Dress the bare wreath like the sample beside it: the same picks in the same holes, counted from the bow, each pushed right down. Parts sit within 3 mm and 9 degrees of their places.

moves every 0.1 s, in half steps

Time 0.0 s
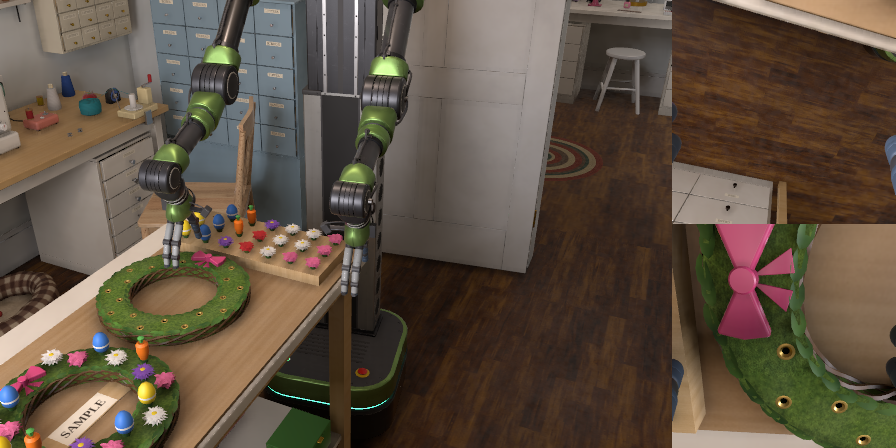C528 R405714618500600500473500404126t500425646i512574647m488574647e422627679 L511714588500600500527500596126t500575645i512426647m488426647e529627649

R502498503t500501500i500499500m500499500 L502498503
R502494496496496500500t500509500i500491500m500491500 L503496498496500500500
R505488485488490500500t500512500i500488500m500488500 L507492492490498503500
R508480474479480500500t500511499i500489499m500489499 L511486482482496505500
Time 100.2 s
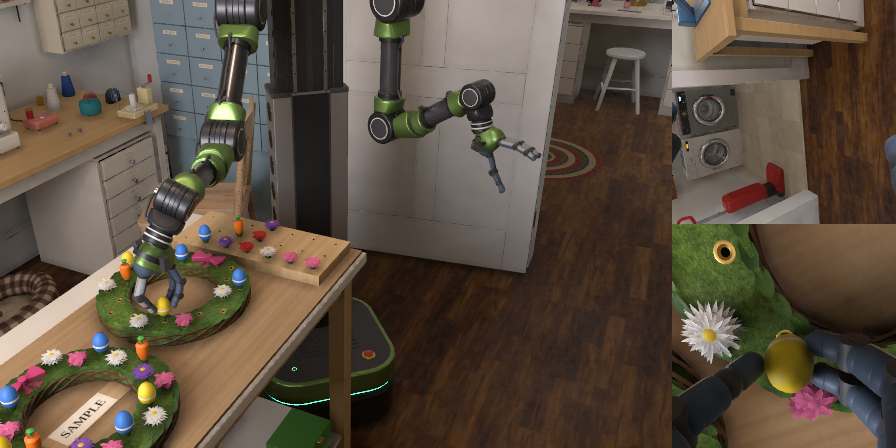C528 R404712556501600500569500572028t500479645i512523646m488524646e428657655 L621688673560556443459583539126t500575645i512426647m488426647e540682752

R513444529t500487500i500512500m500512500
R526454555500502500500t500488500i500510500m500509500
R541468588t500491500
R552478614
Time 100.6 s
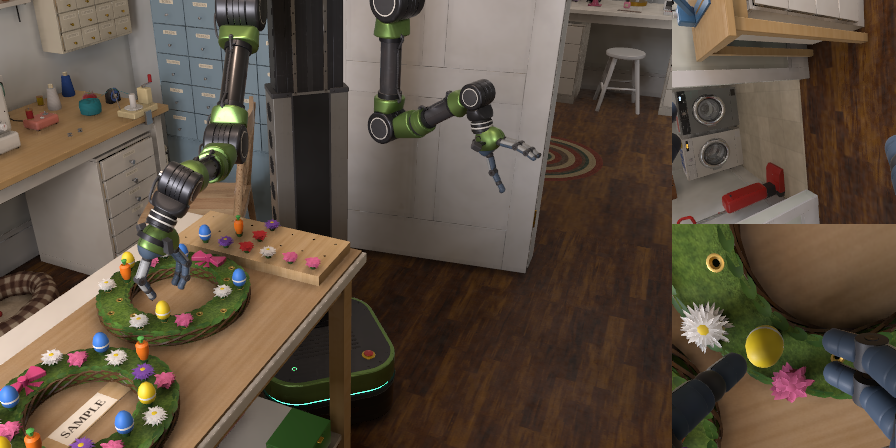C528 R407705562500600500570500572050t500466646i512533647m488533647e430661660 L622688673560556443459583539126t500575645i512426647m488426647e540682752

R559484630502502500500
R563490639502504500500
R564494641
R564498641502504500500
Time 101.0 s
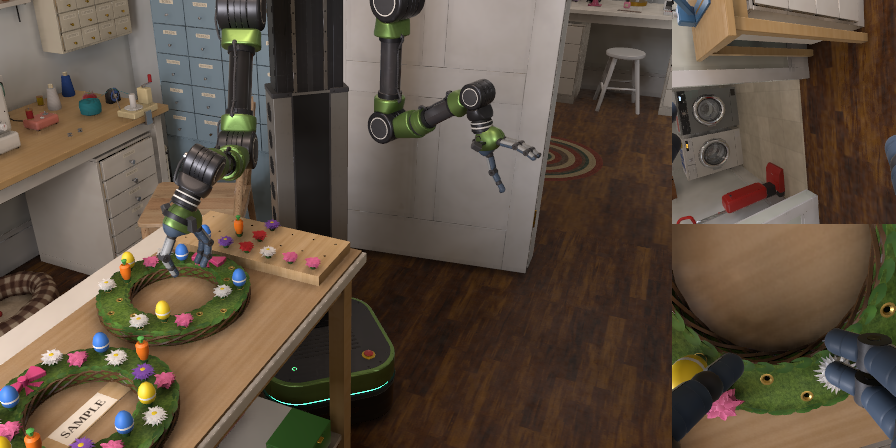C528 R416703582500600500571500571051t500465646i512534647m488534647e434672677 L622688674560556443459583539126t500575645i512426647m488426647e540682752

R565498639
R562500641502504498500
R564500641
R564500641500504498500
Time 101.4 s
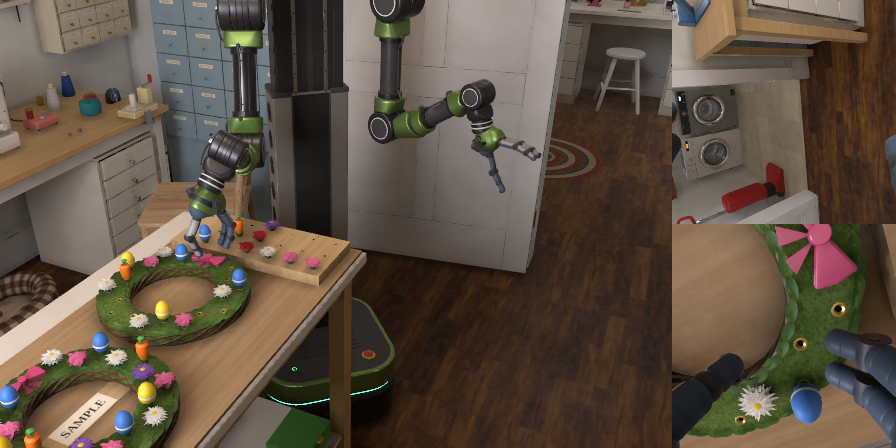C528 R425703600500600500572500570051t500465646i512534647m488534647e437679695 L622688673560556443459583539126t500575645i512426647m488426647e540682751

R562500641
R563500639502504500500
R563500639
R563500639502504500500
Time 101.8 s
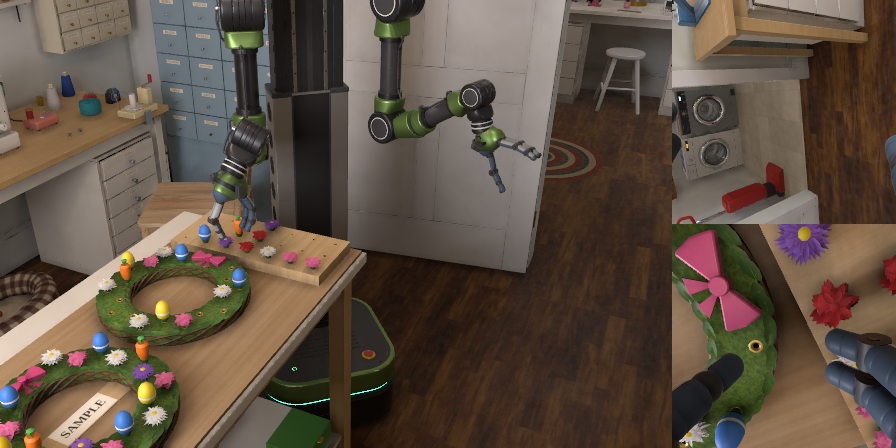C528 R437703624500600500573500568051t500465646i512534647m488534647e438682714 L622688674560556443459583539126t500575645i512426647m488426647e540682751

R563502639
R562504641
R561506639502504498500
R559510634
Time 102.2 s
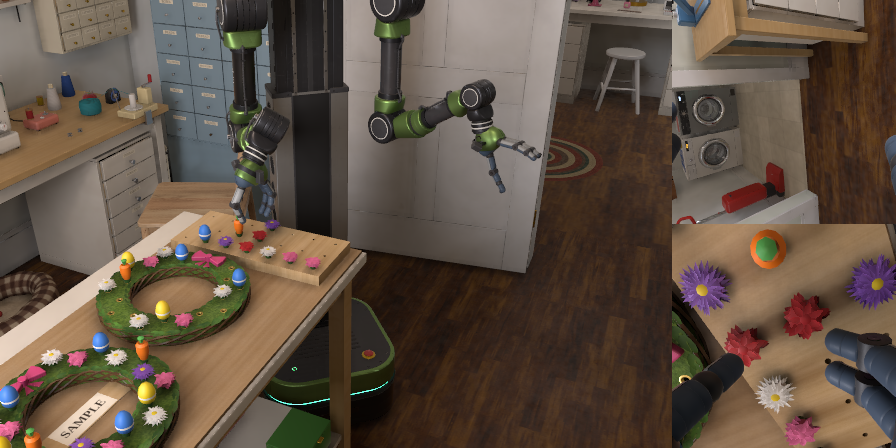C528 R446703642500600500574500567051t500465646i512534647m488534647e432681731 L622688673560556443459583539126t500575645i512426647m488426647e540682751

R551512616
R540514592
R526510559
R513506531500502500500
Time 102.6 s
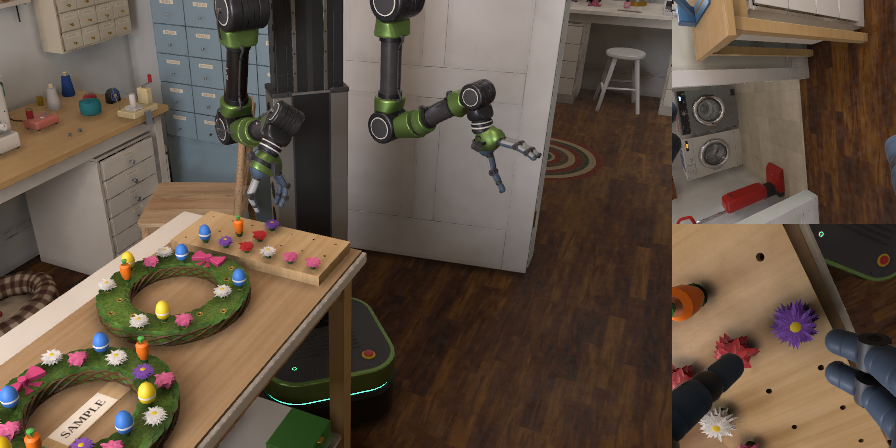C528 R454705660500600500575500566051t500465646i512534647m488534647e422678740 L622688674560556443459583539126t500575645i512426647m488426647e540682751

hold
hold
hold
hold
R500532502t500504500i500496500m500496500
